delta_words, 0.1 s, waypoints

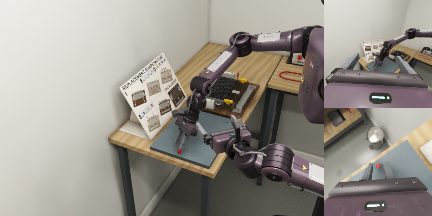R 32 976 1155, -38 89 -23, -51 0 86, 31. L 143 642 855, -29 7 95, 96 2 29, 110. Base. Camera 1045, -3 56 83, 100 5 0

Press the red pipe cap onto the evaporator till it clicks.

R right 0 tipaway 0 L right 0 tipaway 0 B500500500
